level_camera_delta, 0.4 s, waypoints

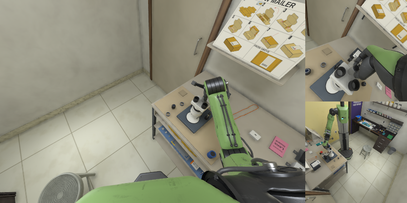R 304 563 428, 1 100 1, 61 -1 79, 7, tips 6 31 124, 19 63 125, 7 44 70, -10 42 62. Base. Camera 822, 0 82 58, 100 0 0

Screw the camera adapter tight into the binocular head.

R500499499500500500499t509497501i496503500m500500500r500500500
